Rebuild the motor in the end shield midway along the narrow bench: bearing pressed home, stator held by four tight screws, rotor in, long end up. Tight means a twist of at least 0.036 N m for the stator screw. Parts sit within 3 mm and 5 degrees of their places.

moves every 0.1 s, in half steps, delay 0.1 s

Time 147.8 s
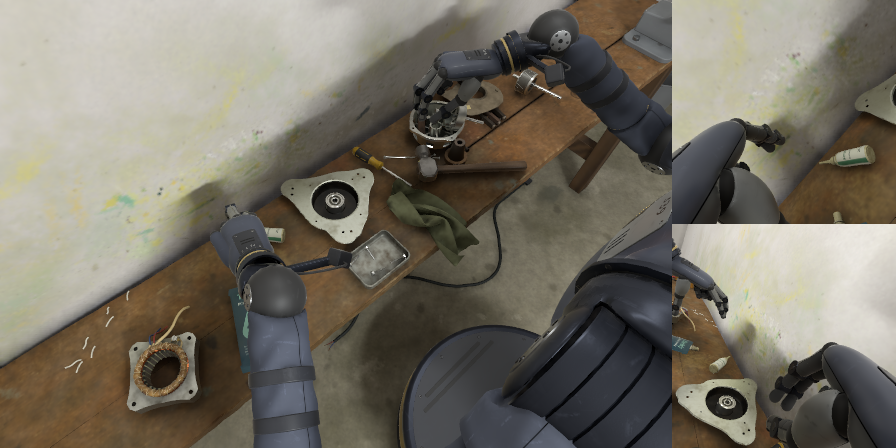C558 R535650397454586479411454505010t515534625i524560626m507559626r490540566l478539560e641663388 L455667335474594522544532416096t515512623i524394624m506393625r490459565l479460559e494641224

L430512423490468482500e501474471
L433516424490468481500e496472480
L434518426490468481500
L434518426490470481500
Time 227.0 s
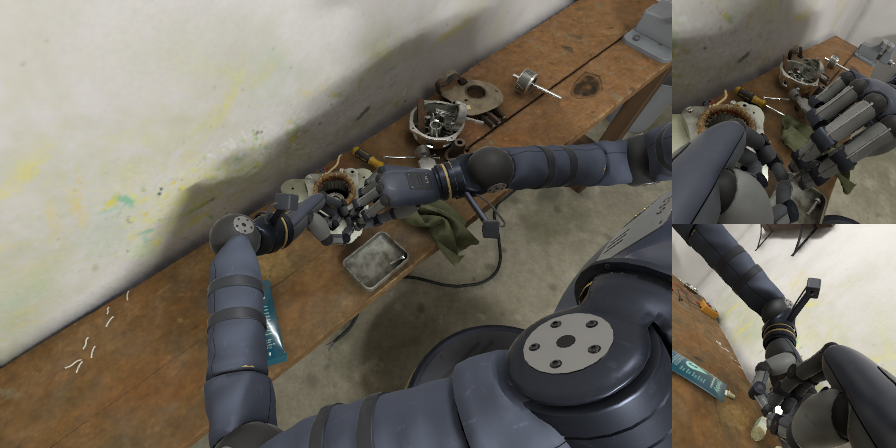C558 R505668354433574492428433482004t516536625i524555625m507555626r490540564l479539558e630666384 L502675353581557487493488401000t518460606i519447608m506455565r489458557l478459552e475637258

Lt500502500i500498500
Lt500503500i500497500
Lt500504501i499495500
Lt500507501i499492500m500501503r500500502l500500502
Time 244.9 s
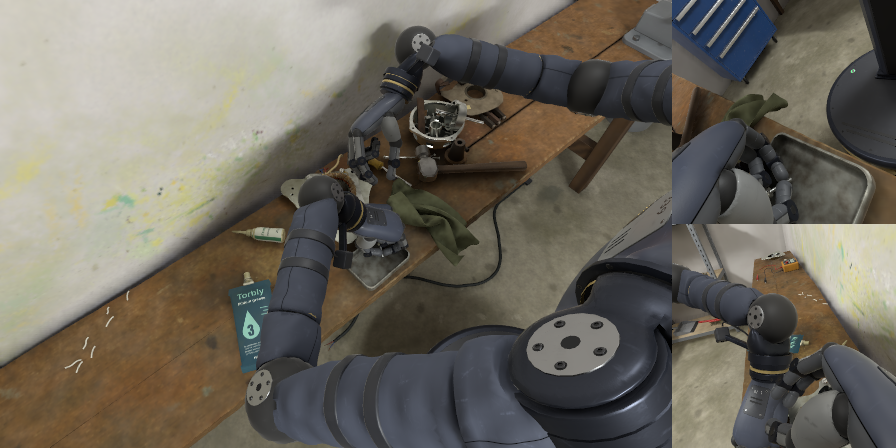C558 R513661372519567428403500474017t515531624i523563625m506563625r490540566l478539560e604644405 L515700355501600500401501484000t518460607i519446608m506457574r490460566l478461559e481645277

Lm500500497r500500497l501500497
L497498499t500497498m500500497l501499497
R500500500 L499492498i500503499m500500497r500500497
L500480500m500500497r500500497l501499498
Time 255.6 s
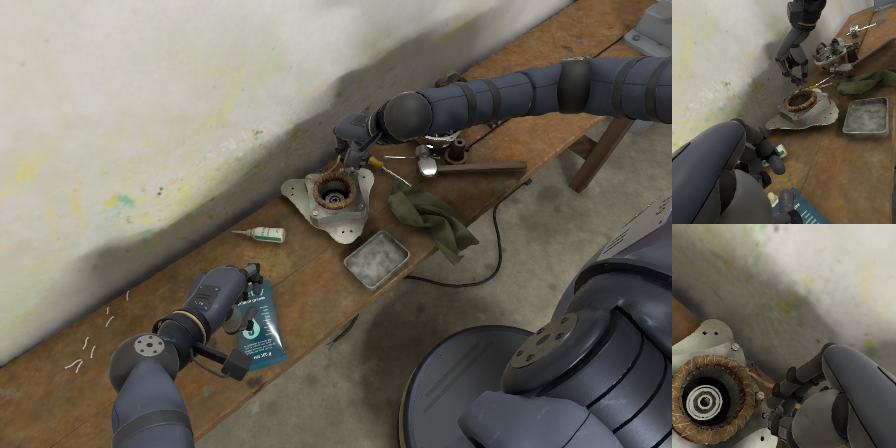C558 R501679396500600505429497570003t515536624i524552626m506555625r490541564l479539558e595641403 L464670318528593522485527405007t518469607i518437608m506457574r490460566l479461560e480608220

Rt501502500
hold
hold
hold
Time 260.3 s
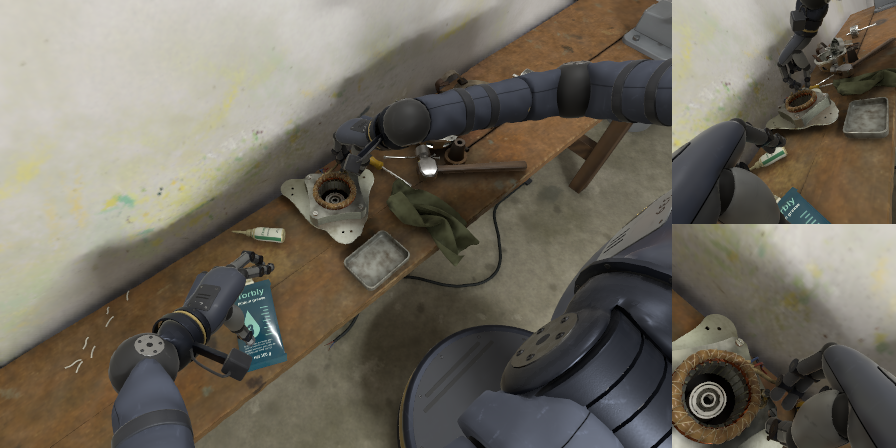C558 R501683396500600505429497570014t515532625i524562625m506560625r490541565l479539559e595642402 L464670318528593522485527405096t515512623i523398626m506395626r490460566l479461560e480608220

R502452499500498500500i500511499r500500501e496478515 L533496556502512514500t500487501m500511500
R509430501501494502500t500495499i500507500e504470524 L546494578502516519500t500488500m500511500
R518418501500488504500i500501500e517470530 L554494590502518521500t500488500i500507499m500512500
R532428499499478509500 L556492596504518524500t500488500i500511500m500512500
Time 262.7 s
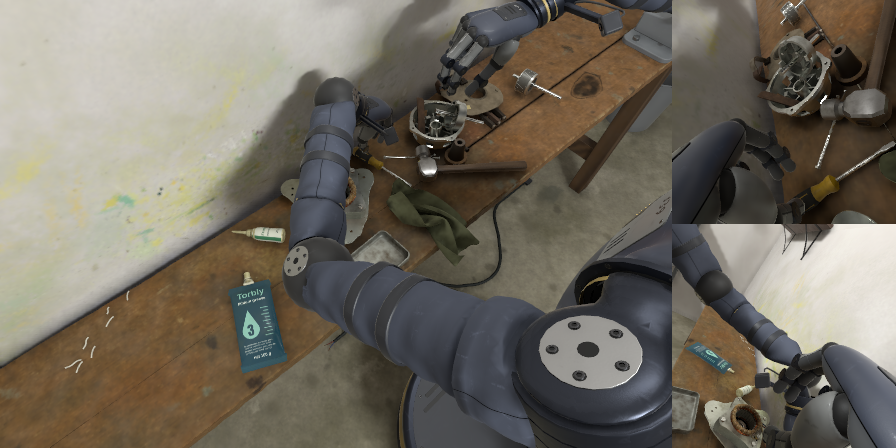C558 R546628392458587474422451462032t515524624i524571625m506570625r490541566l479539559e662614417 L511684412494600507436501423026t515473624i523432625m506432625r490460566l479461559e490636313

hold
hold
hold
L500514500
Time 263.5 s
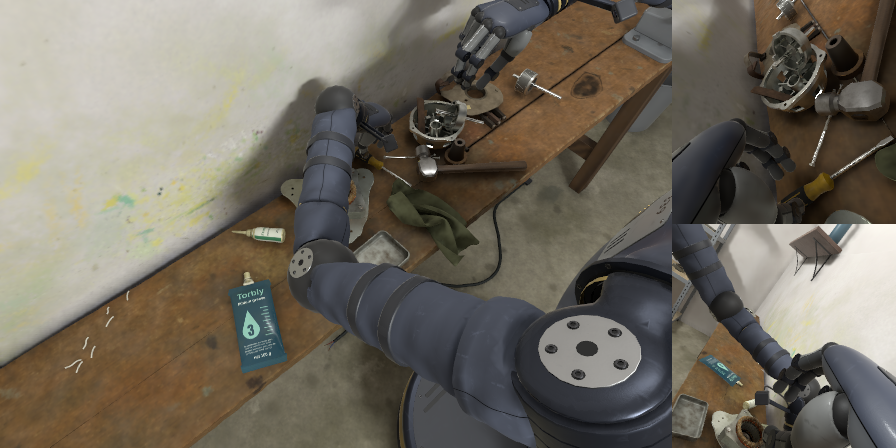C558 R548627392458586471425449458032t515524624i524571625m506570625r490541566l479539559e662615417 L511690412494600507436502423026t515473624i523432625m506432625r490460566l479461559e493639314

L500526500
L500524500
L502522499
hold
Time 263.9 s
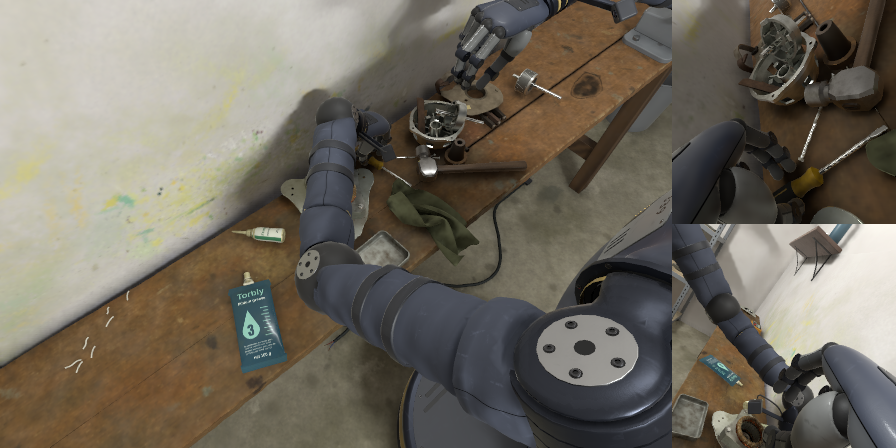C558 R548626392458586471425449458032t515524624i524571625m506570625r490541566l479539559e662615417 L511696412494600507436502423026t515473624i523432625m506432625r490460566l479461559e494641314

L499504498
hold
hold
Lt500496500i500504500m500503500
Lt500495500m500504500
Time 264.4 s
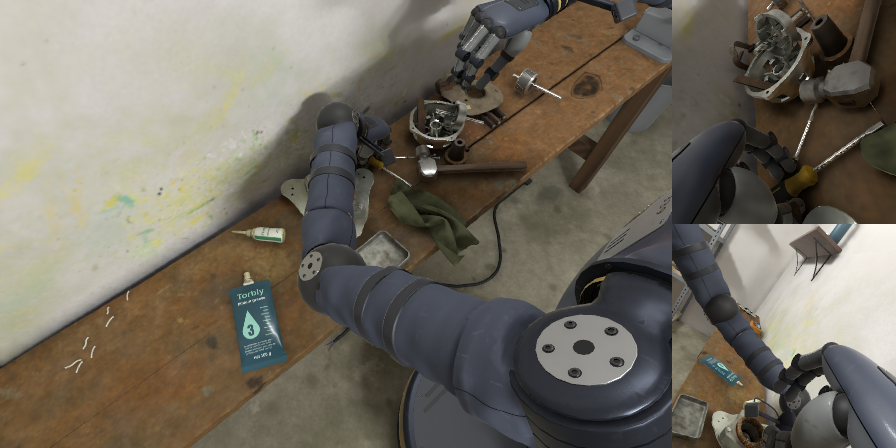C558 R548626392458586471425449458032t515524624i524571625m506570625r490541566l479539559e662615417 L511697412494600507436502423026t515473624i523432625m506432625r490460566l479461559e495641314

Li500504500
Lt500496500i500504500m500504500
Lt500496500i500504500m500504500
Lt500501500i500505500m500504500
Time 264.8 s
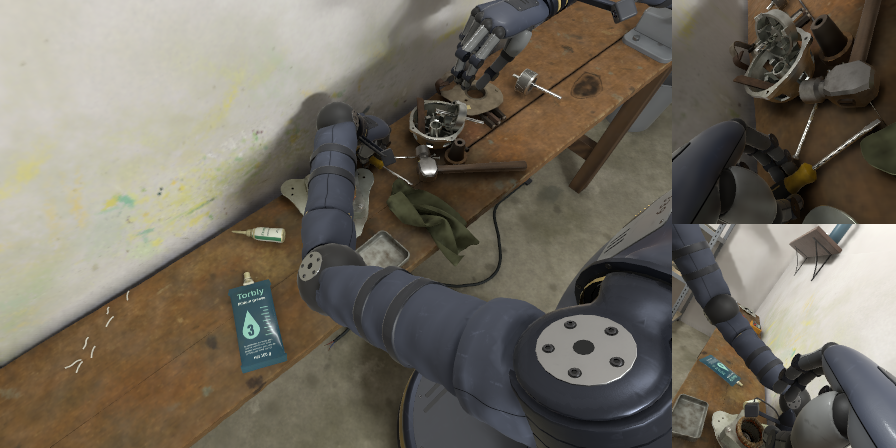C558 R548626392458586471425449458032t515524624i524571625m506570625r490541566l479539559e662615417 L511697412494600507436502423017t515469625i524437625m506437625r490460566l479461559e494641314

Lt500496499i500501500m500500499
Lt500495498i500500499m500500499r500499498l500499498
R500500500 L500500500t500492498i500501499m500501499r500500497
Lm500503500l501500497
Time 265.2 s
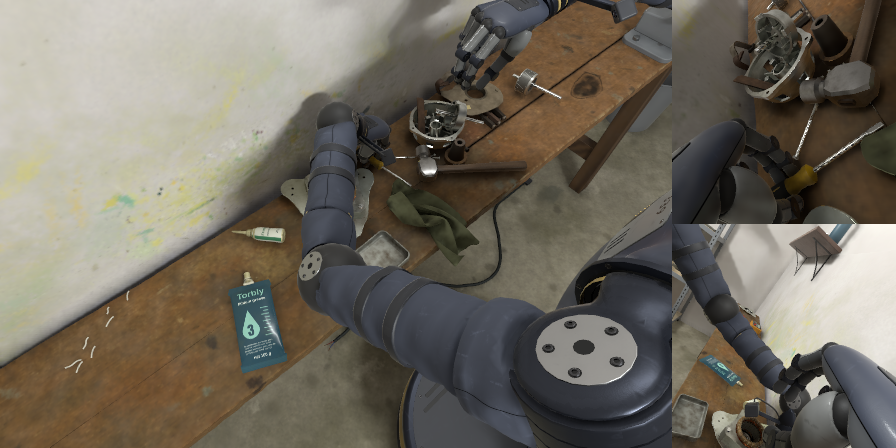C558 R548627392458586471425449458032t515524624i524571625m506570625r490541566l479539559e662615417 L511697412494600507436502423016t515468624i524438625m506437625r490460565l479460558e495641314

Lt500495499i499503499r500500497l500500498
hold
hold
L500482500
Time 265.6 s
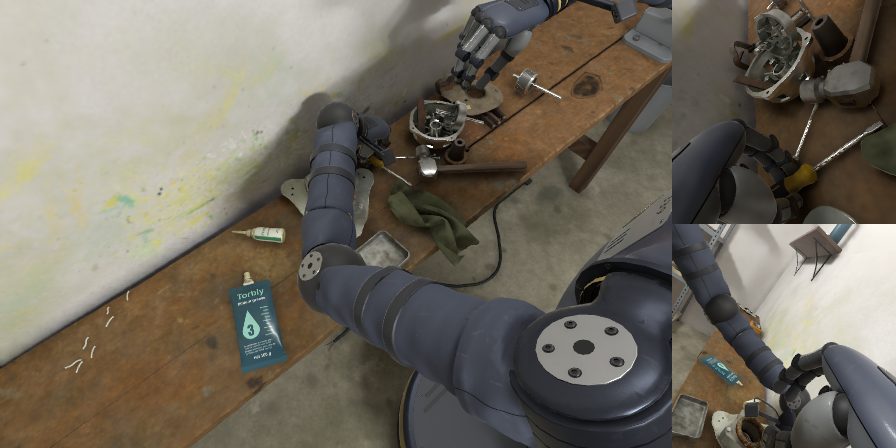C558 R548627392458586471425449458032t515524624i524571625m506570625r490541566l479539559e662615417 L511697412494600507436502423015t515468624i523438625m506437626r490460562l478460556e495641314

L500462500
L498446501
L500436500e478472501
L500416500e473464503
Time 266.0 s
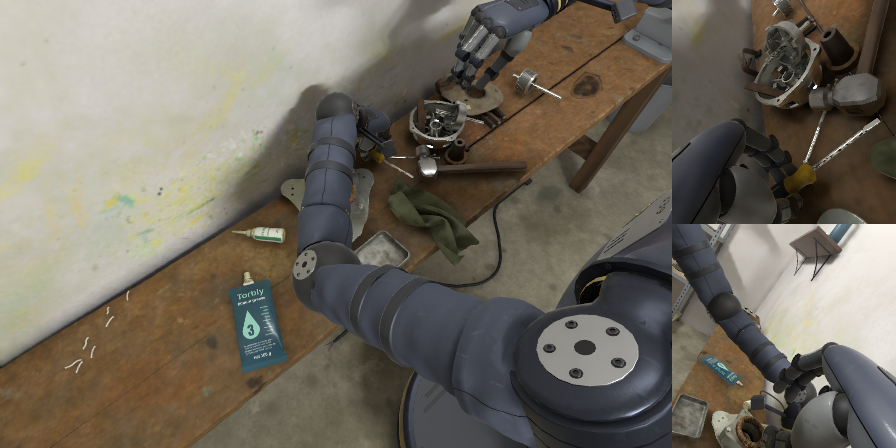C558 R548627392458586471425449458032t515524624i524571625m506570625r490541566l479539559e662615417 L511688412494600507436502423015t515468624i523438625m506437626r490460561l478460556e491637314

L501400497500502500500e472460501
L501404487506506508500
L501416476513510516500
L500442465518514521500
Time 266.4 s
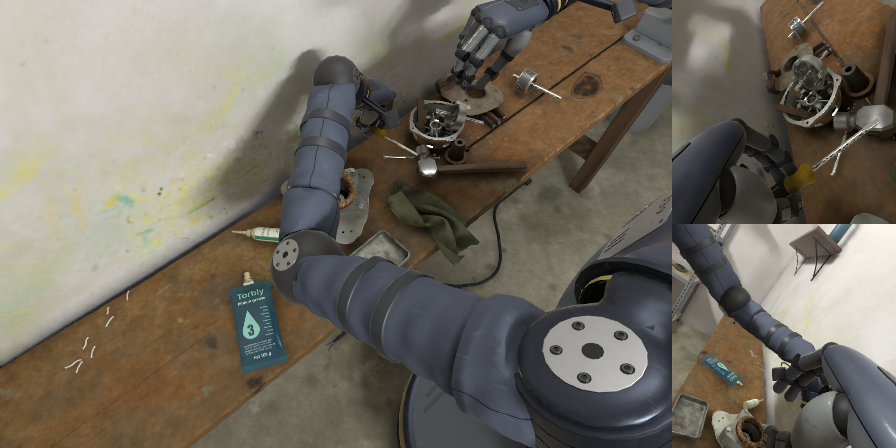C558 R548627392458586471425449458032t515524624i524571625m506570625r490541566l479539559e662615417 L511669411490599510434501425015t515468624i523438625m506437626r490460561l478460556e484630311

L501462461519518524500
L501476461520518526500
L501482461521518528500
L502486460520518526500
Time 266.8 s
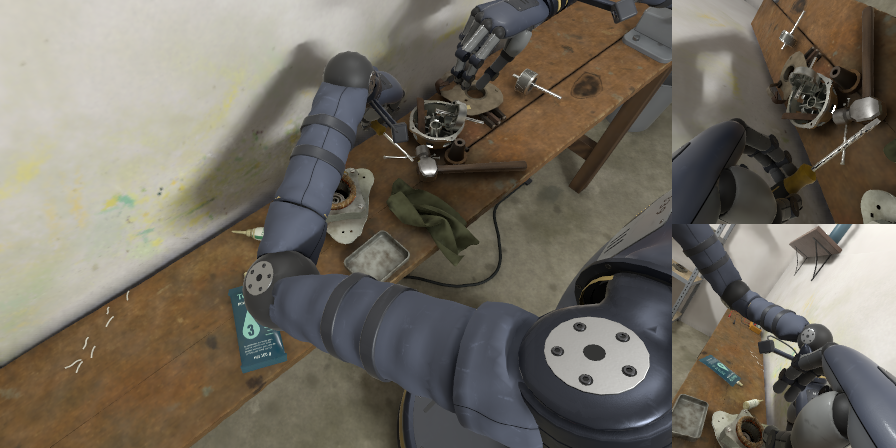C558 R548627392458586471425449458032t515524624i524571625m506570625r490541566l479539559e662615417 L511660403474593527425499434015t515468624i523438625m506437626r490460561l478460556e478630301

L501488461520518526500t502495499i500502500m500503498r500499499l501500499
L499488461520518526500
L501488461520518526500
L500488459520518526500
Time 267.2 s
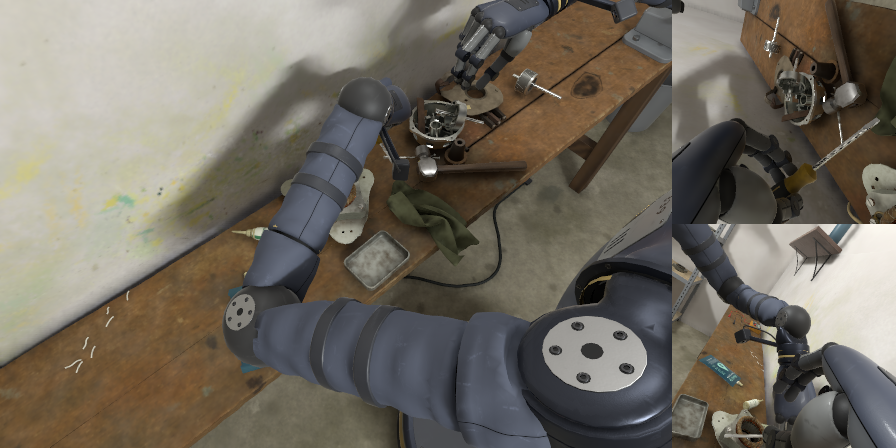C558 R548627392458586471425449458032t515524624i524571625m506570625r490541566l479539559e662615417 L510657395461581545418492444015t516469624i524438626m506438625r490459561l479460555e474630291

L498488460520518526500
L498488460520518526500t499495499
R497500497 L499488461520518526500
R475502487 L499490461521518528500
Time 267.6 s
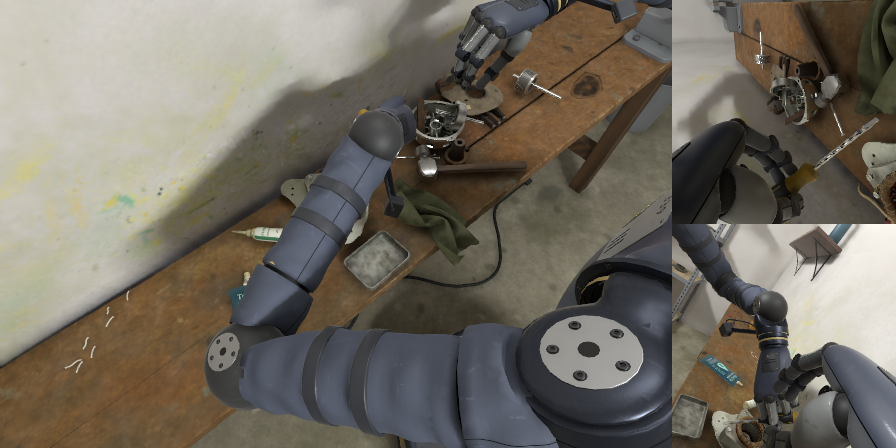C558 R548627392458586471425449458032t515524624i524571625m506570625r490541566l479539559e662615417 L510654387454564562413483453016t516469625i524438626m506438625r490459561l479460555e471630279

R449504472 L499490461521518528500
R425506458 L496490460520518526500
R412506451e405516523 L494490461520518526500
R408506448 L496490460520518526500
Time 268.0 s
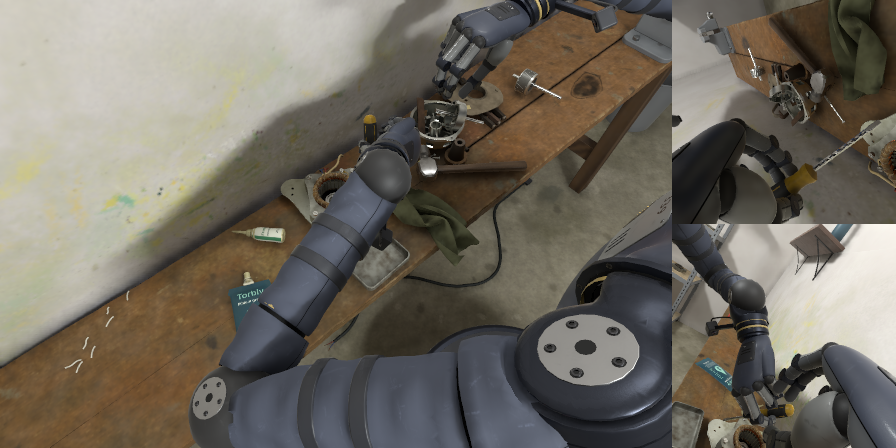C558 R536628385458586471425449458032t515524624i524571625m506570625r490541566l479539559e646619421 L509651380452544576412471462015t516469625i524438626m506438625r490459561l479460555e470629266

R411506449 L497490462522518525500
R422506455 L497490462522518525500
R439504465 L497490462521518528500
R466502482 L497488462521518528500
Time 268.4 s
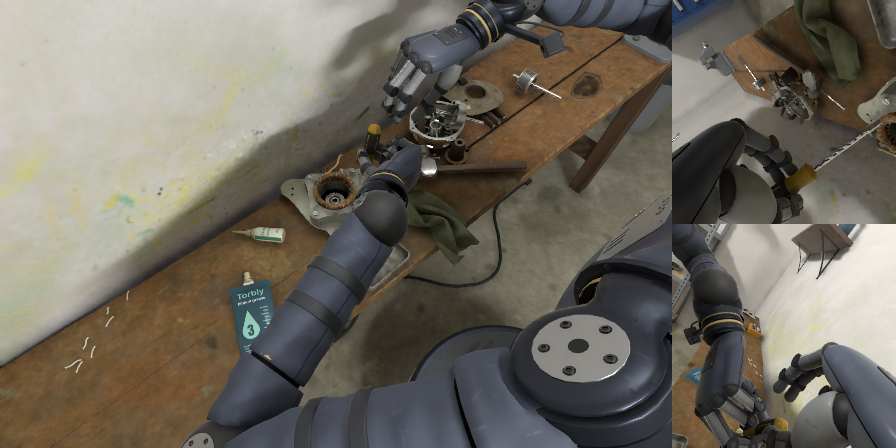C558 R518629375458586471425449458032t515524624i524571625m506570625r490541566l479539559e627621422 L508648372457522588414460468015t516469625i524438626m506438625r490459561l479460555e470626253

L497490467519516524500
L499494478513510514500
R502500499
hold
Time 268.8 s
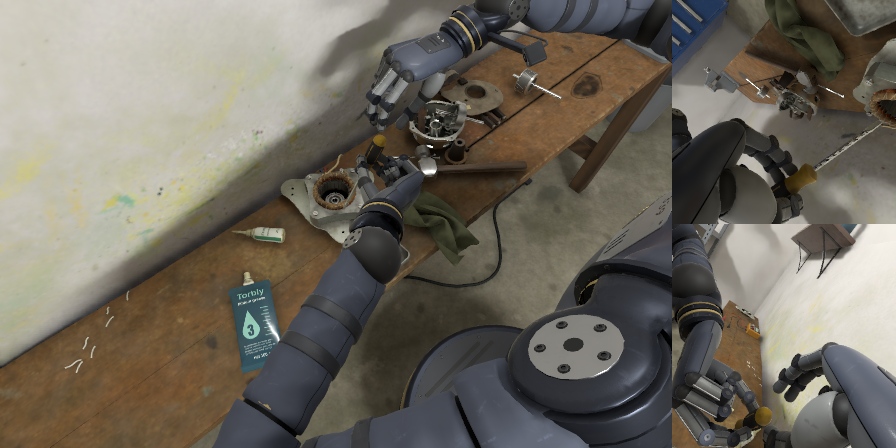C558 R516629373458586471425449458032t515524624i524571625m506570625r490541566l479539559e626622422 L508646366464506593418451471015t516469625i524438626m506438625r490459561l479460555e471623245

L498500501500500500500
hold
R500502500
R496510495502500499500
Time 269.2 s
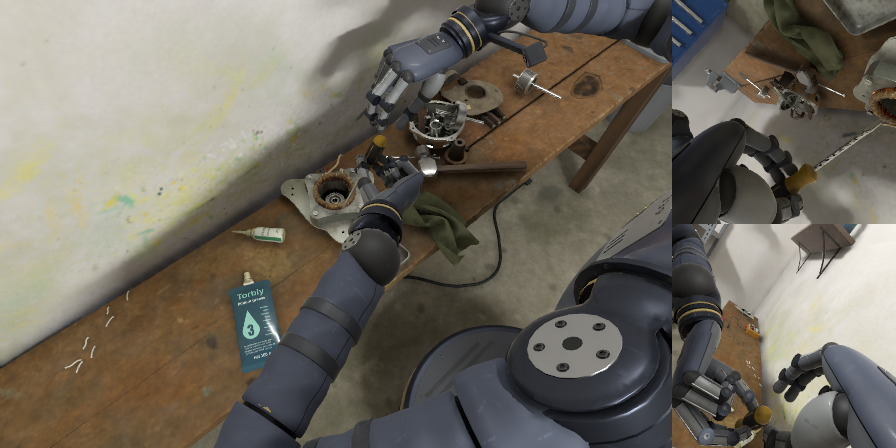C558 R515629373458586471425449458032t515524624i524571625m506570625r490541566l479539559e626622422 L508646366464505593418451471015t516469625i524438626m506438625r490459561l479460555e471623245

R492520491504500498500
R489524489504500498500
R490522491
R491520493502502499500
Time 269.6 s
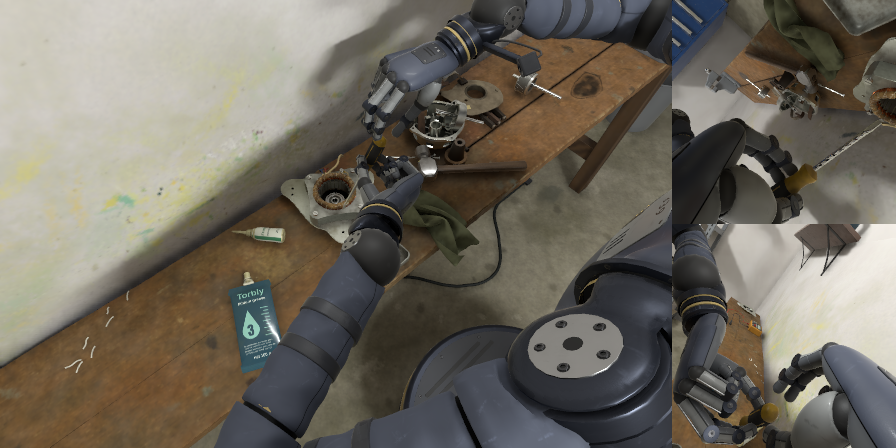C558 R514634371459587473424451457032t515524624i524571625m506570625r490541566l479539559e623623421 L508646366464505593418451471015t516469625i524438626m506438625r490459561l479460555e471623245

R491520493
R491522493
R491520493
R494512496
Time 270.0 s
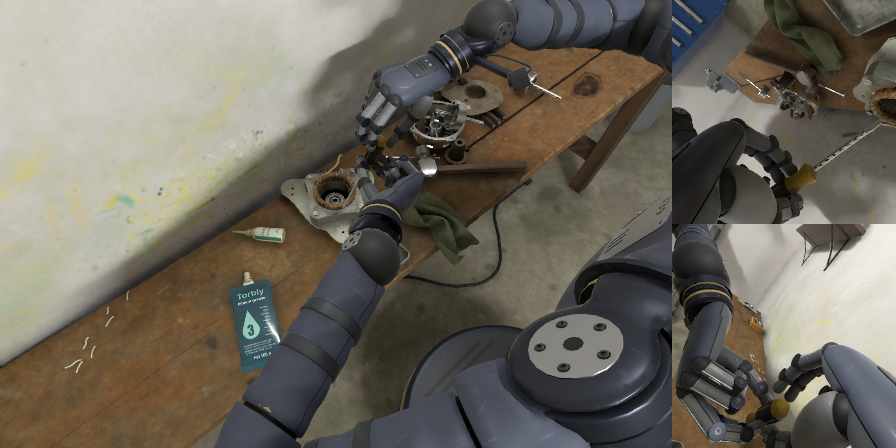C558 R511638370459587474424451457032t515524624i524571625m506570625r490541566l479539559e622626420 L508646366464505593418451471015t516469625i524438626m506438625r490459561l479460555e471623245

hold
hold
hold
Rt500504500i500496500m500495500
hold
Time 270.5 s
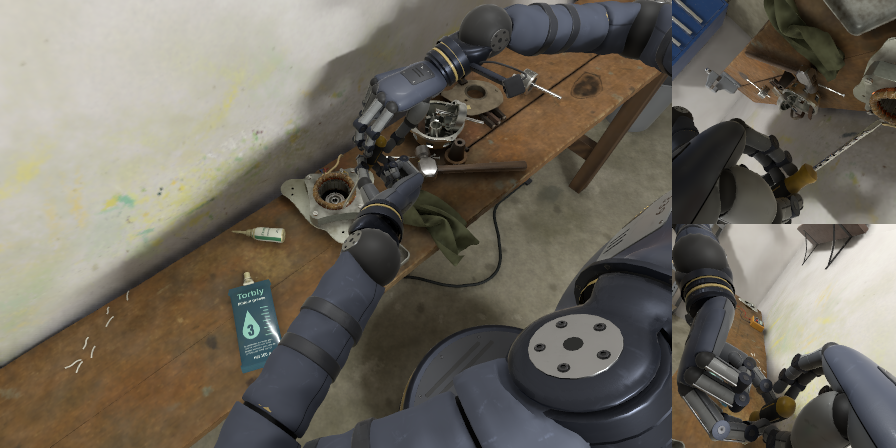C558 R511639370459587474424451457030t515524624i524570625m506569625r490541566l479539559e621626420 L508646366464505593418451471015t516469625i524438626m506438625r490459561l479460555e471623245

Rt500504500i500496500m500495500
Rt500503500i500496500m500495500
Rt500503500i500496500m500495500
Rt500503500i500496500m500495500
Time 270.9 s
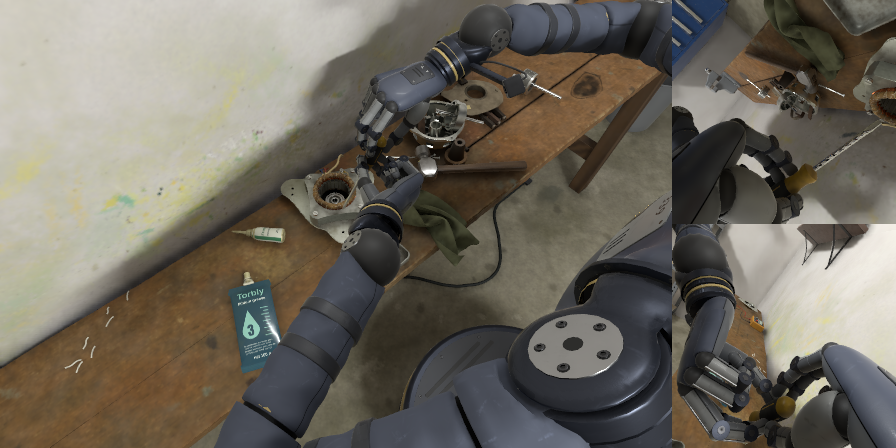C558 R511639370459587474424451457020t515529624i524564625m506563626r490541566l479539559e621626420 L508646366464505593418451471015t516468625i524438626m506438625r490459561l479460555e471623245

Rt500503500i500496500m500499499
Rt500503500i500496500
Rt500499500i500496500
Rt500503499i500499499m500497499
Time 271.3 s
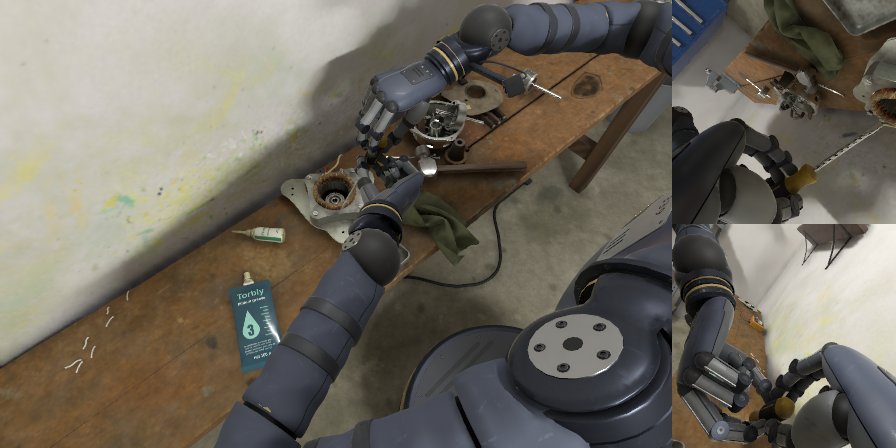C558 R511639370459587474424451457017t515530624i524561626m506562625r490541566l479539559e621626420 L508646366464505593418451471015t515468625i524438626m506437625r490459561l479460555e471623245

Rt501505499i499499499m500496500r500500497l500501498
Rt501505499m500497500l501500497
Rl501500497
Rt500504499i500498500m500497499r500500497l500501498 Lt500497500i500501500m500501500
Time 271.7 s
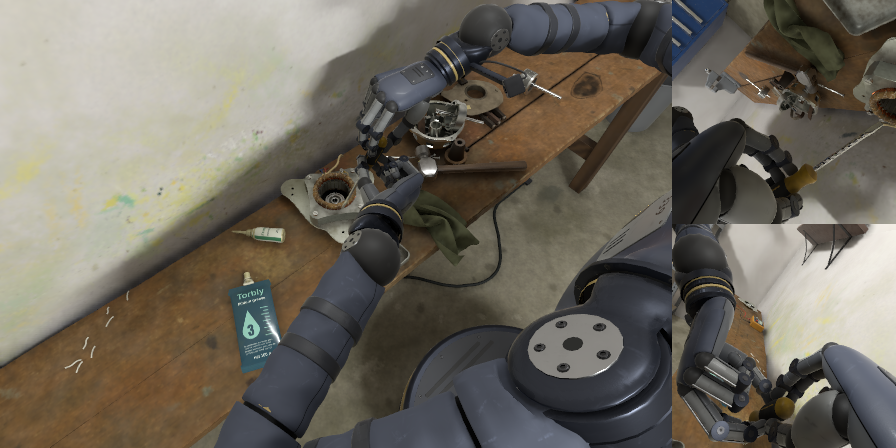C558 R511639370459587474424451457016t515530624i523562625m506561625r490541563l479539557e621626420 L508646366464505593418451471015t515468625i524438626m506437625r490459561l479460555e471623245

Rl500501498 Lt499500500i500501500m500500501
Rr500501498 Lt500502500i500499500m500498500
Rr499501498l500500499 Lt500503500i500497500m500497500
Rt500505499l500500499 Lt500504500i500496500m500496500
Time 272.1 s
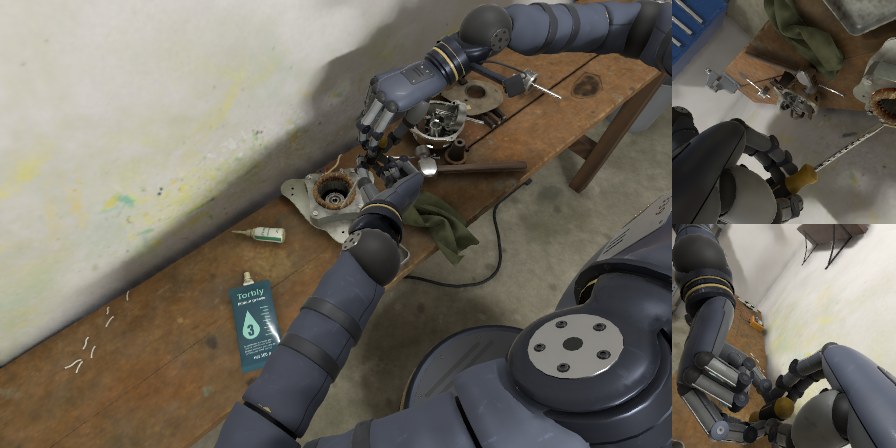C558 R511639370459587474424451457016t515530624i524562626m506561625r490541561l479540555e621626420 L508646366464505593418451471019t515470625i524436626m506435625r490459561l479460555e471623245

Lt500508500i500492500m500492500r500500501l500500501
Rt500506499i500497499m500496499r500500499 Lt500510500i500491500m500491500r500501503l500500502
Lm500492500l500501503
Rm500496498 Lm500497500r500501503
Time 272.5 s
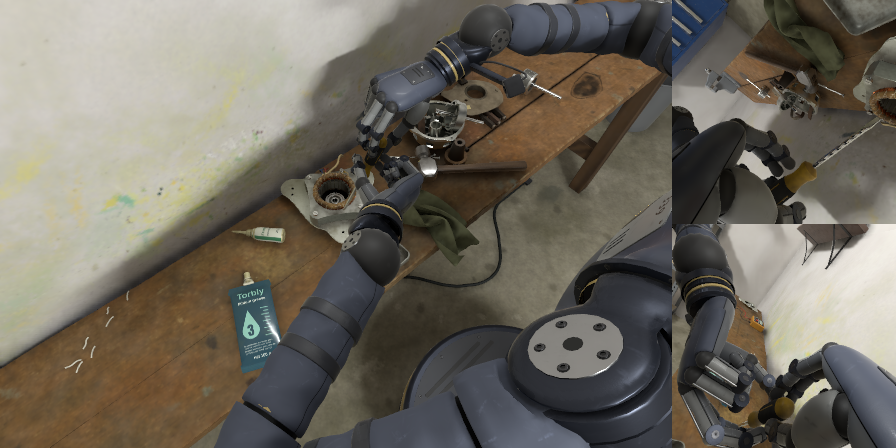C558 R511639370459587474424451457015t515530624i524561625m506560626r490541559l478540554e621626420 L508646366464505593418451471038t515480625i524427626m506426625r490460563l479461557e471623245

Rr500501499l500501499 Ll500500502
Rt501507498 Lr500500502
Ll500500501
Rr500500499
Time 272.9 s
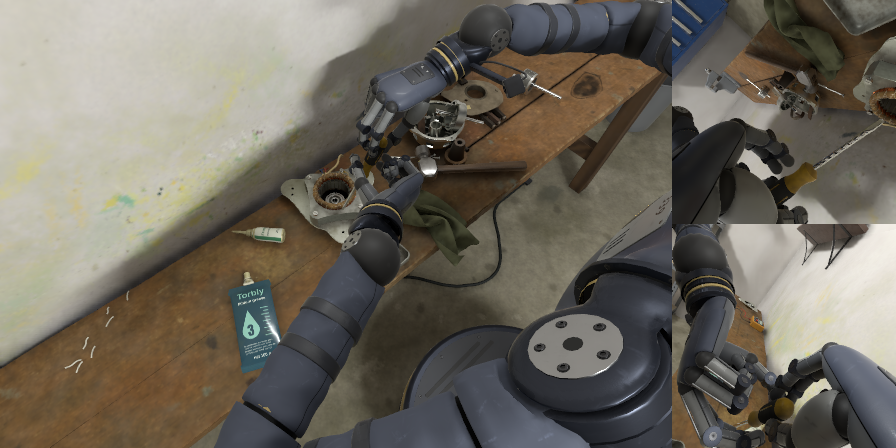C558 R511639370459587474424451457015t515531624i524561625m507560625r490542559l478541553e621626420 L508646366464505593418451471040t515481625i524426626m506425625r490460565l479461559e471623245

Ri499497499
Rm499496498
Rl501500499
hold
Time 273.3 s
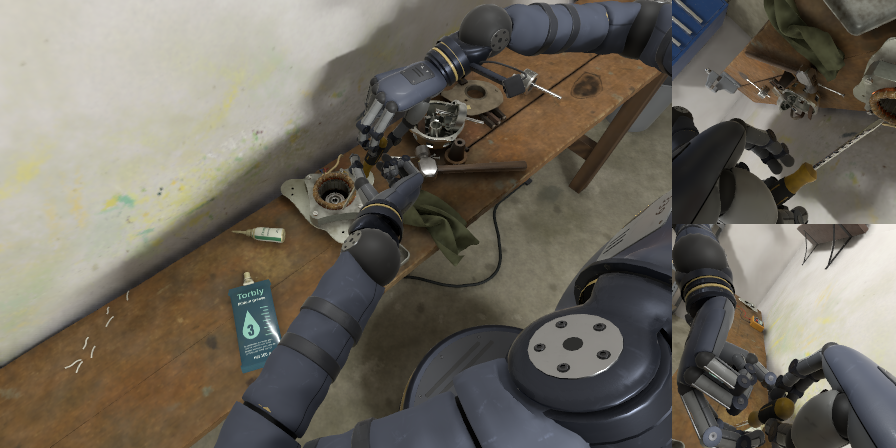C558 R511639370459587474424451457015t515531624i524561625m506560625r490542558l478541553e621626420 L508646366464505593418451471040t515481625i524426626m506425625r490460566l478461559e471623245

R498500505 L503498492
R496500515 L508498477
R489500526504502494500 L508500464498498494500
R483500538508506483500e476466510 L502502458496494485500
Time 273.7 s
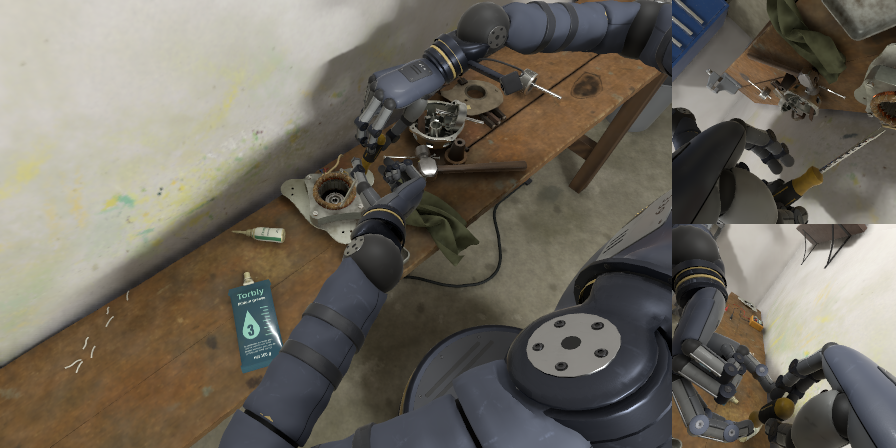C558 R510639373460588475423453457015t515531624i524561625m506560625r490542558l479541552e621625420 L509645362463507593417452471040t515481625i524426626m506425625r490460566l478461559e472622241

R478498546513508475500 L488504462494490476500
R476498550516510471500 L476506469492490471500
R476498551515512470500 L472508475490488467500
R478498551515512470500 L471508478490488467500
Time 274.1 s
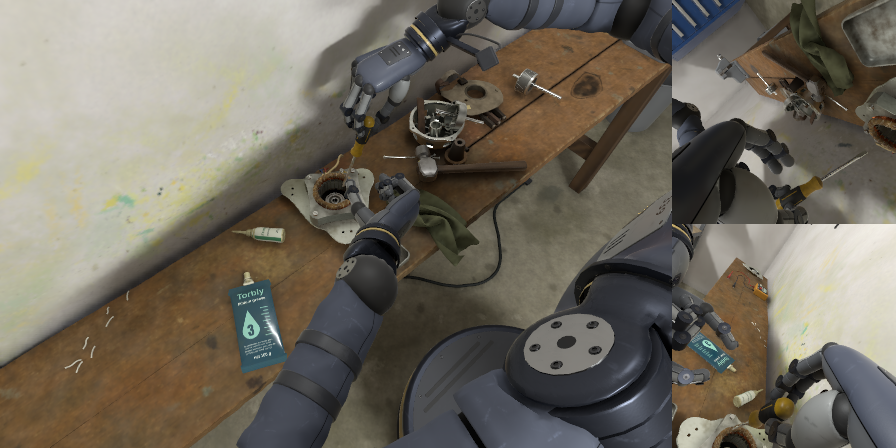C558 R506640384478597486412474459015t515531624i524561625m506560625r490542558l479541552e612615422 L505647355459520589411468466040t515481625i524426626m506425625r490460566l478461559e474616232

R478500551516510471500 L473510479490488467500
R476506551518510471500 L472510480490488467500
R481518541514510477500 L471510478490488467500
R489532524509506485500 L469508478490488467500
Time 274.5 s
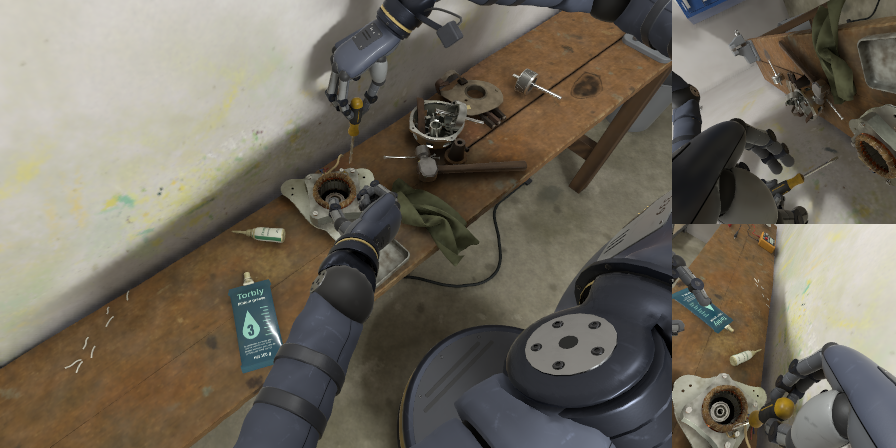C558 R502641394497600498406497465015t515531624i524561625m506560625r490542558l479541552e601608421 L499650350458536583409488460040t515481625i524426626m506425625r490460566l478461559e475609227

R498538510 L472508480491488469500
R501534502 L475506482492490471500
R501528502 L476506484491490473500
R500516500 L479504487493490479500
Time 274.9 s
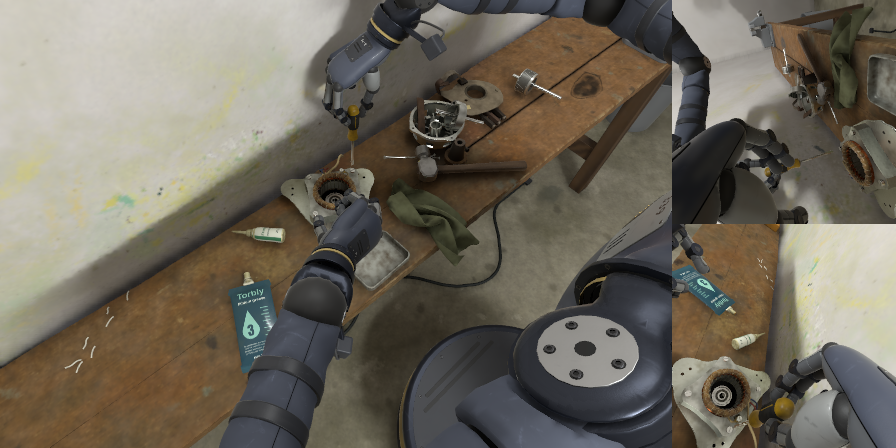C558 R501649396500600500406500465015t515531624i524561625m506560625r490542558l479541552e601611420 L494652346461551577412505453040t515481625i524426626m506425625r490460566l478461559e476602224

L484506487495492483500
L485506489496494485500
L485504489496496485500
L482506488495494483500
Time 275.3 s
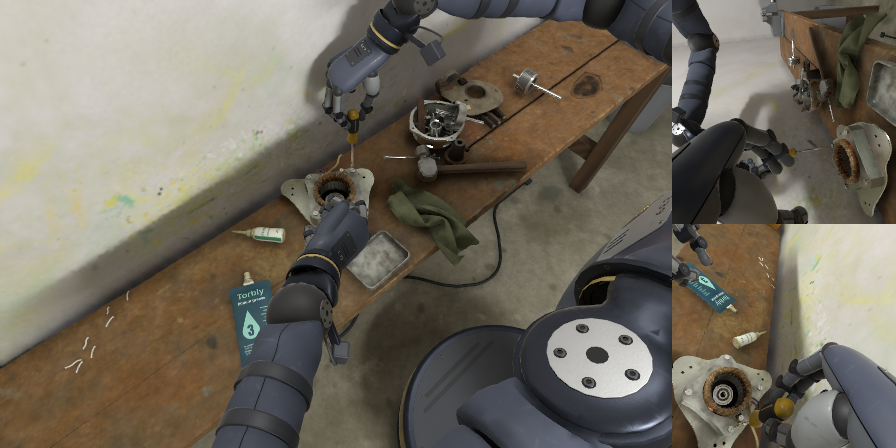C558 R501649396500600500406500465015t515531624i524561625m506560625r490542558l479541552e601611420 L490653343464558573416513448040t515481625i524426626m506425625r490460566l478461559e477600223

L475508482493492475500
L472508480491490469500
L469508478492488466500
L471510482492486466500
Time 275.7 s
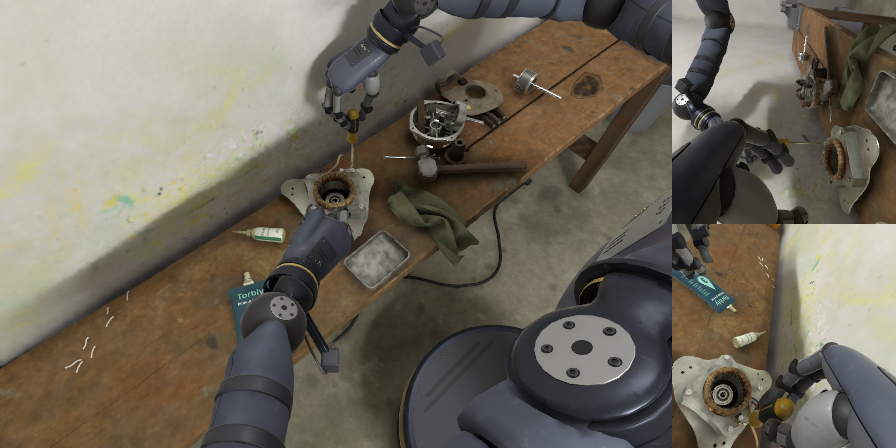C558 R501649396500600500406500465015t515531624i524561625m506560625r490542558l479541552e601611420 L485655339472569567424527441040t515481625i524426626m506425625r490460566l478461559e479599220

L474510485490488467500
Rt499507498 L476510489490488467500
L475512493490486467500
L477514497490486467500
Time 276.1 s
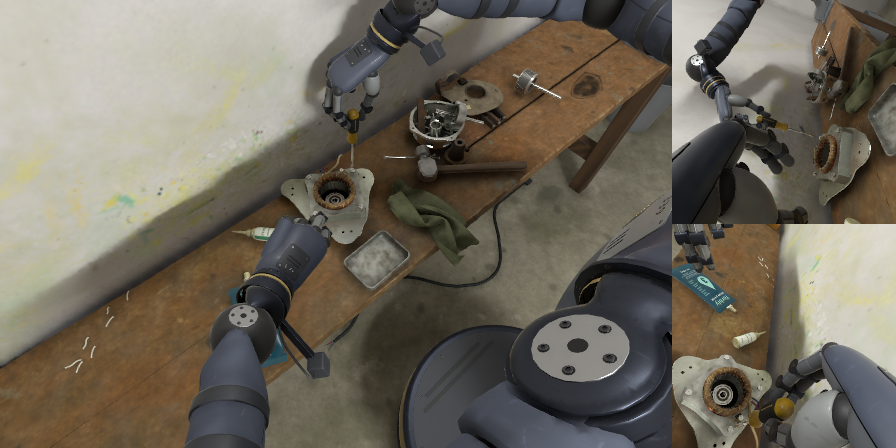C558 R501649396500600500406500465015t514531624i524561625m506560625r490542558l479541552e601611420 L480658336484578560438540432040t515481625i524426626m506425625r490460566l478461559e479599219

L478514501490488467500
L481514502490488467500
L482514503490488467500
L483514505490488467500
